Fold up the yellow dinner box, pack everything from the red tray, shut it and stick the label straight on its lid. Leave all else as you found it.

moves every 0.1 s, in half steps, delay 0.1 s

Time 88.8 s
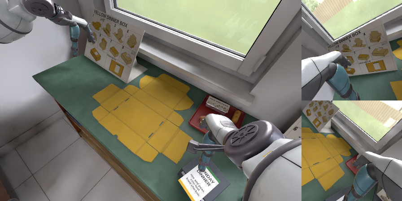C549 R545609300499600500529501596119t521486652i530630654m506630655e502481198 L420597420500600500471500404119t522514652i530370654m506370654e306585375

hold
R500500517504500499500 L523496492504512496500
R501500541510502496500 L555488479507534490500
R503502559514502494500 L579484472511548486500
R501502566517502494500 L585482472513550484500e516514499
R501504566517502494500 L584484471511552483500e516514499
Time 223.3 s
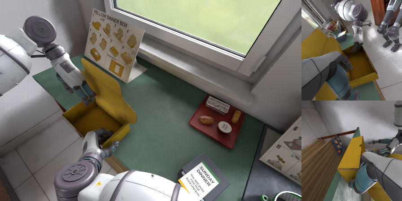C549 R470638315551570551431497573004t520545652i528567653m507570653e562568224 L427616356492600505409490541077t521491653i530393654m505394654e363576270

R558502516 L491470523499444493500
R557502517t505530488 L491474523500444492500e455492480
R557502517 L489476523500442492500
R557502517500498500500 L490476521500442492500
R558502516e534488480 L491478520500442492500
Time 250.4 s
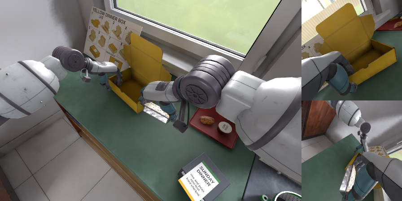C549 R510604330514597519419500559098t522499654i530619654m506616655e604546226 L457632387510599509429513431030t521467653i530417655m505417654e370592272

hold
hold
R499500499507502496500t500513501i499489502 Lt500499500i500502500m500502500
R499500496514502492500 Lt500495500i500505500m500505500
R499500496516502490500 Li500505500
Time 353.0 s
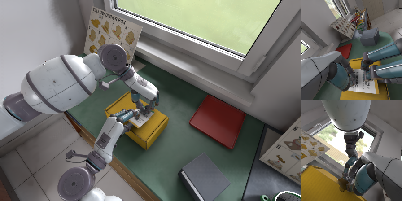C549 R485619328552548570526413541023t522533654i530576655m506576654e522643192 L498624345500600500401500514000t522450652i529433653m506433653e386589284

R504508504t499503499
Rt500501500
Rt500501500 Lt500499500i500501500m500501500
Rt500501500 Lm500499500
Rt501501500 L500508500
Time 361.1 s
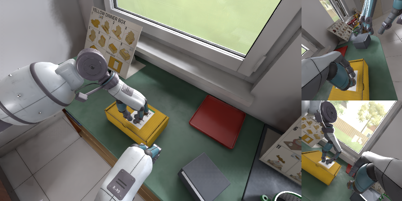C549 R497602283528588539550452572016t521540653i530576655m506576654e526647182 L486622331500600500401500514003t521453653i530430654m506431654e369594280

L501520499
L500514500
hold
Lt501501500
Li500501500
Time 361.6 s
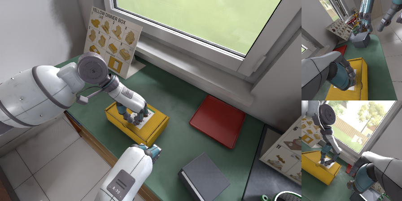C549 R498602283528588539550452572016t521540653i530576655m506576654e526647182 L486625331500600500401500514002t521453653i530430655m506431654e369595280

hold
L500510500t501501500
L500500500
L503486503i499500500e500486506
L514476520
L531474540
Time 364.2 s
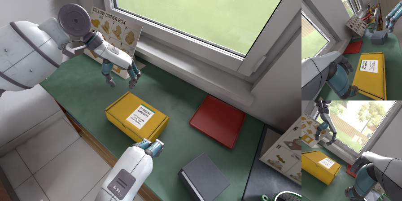C549 R498603284528588539550452572059t521518653i530597655m506598654e526647182 L469600361501600500400501492057t521481653i530403654m506403654e368579286

L402454541500480500500e442468496
L411458538499482501500e451466496
L439470527500488503500e472480497
L473488513e490494499
L496500504500498500500
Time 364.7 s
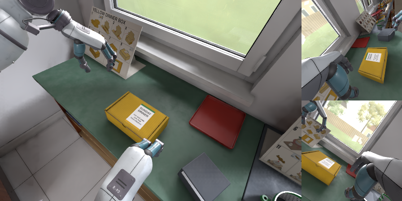C549 R497603283528588539550452572060t521518653i530598655m506598654e526647182 L450591369500600500402500480059t521482653i530402654m506402654e358573285

L501500501
hold
hold
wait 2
R499498499
hold
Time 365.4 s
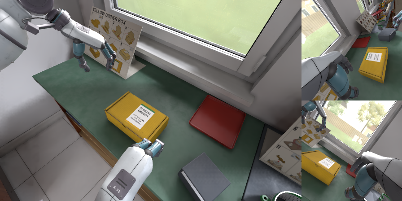C549 R498603284528588539550452572060t521518653i530598655m506598654e526647182 L450591369500600500402500479059t521482653i530402654m506402654e358573285

hold
hold
hold
hold
hold
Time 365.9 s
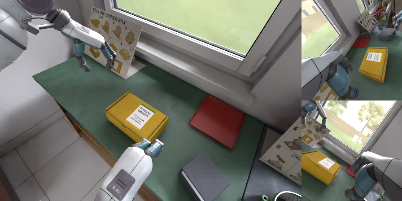C549 R497602283528588539550452572060t521518653i530598655m506598654e526647183 L450591369500600500402500479059t521482653i530402654m506402654e358573285

hold
hold
hold
hold
hold
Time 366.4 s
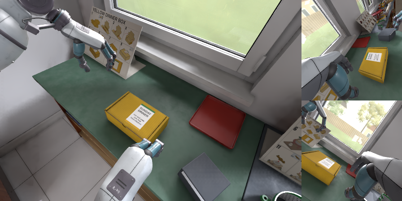C549 R497602283528588539550452572060t521518653i530598655m506598654e526647183 L450591369500600500402500479059t521482653i530402654m506402654e358573285

done
